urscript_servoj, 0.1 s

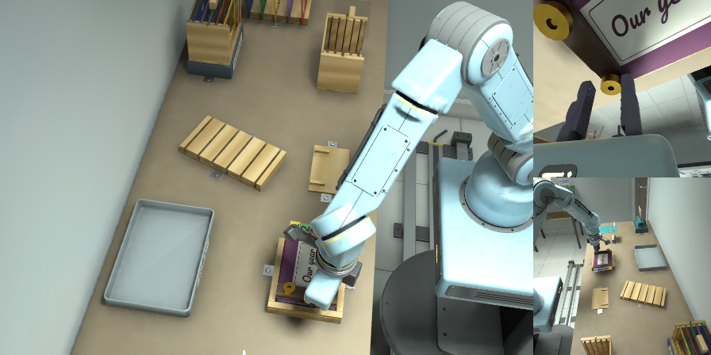R joints -27 32 20 111 -28 47 -116, 410 315 866, -1 0 -100, -33 -94 0, 32. Torso joints 443. Camera 474 866 1859, 7 -62 -78, -99 -14 3
servoj([-0.4652, 0.5529, 0.3566, 1.9327, -0.4951, 0.8237, -2.0314])
rq_move(143)
set_torso([0.443])

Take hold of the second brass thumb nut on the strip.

servoj([-0.4671, 0.5522, 0.3548, 1.9332, -0.4938, 0.8233, -2.0263])
rq_move(255)
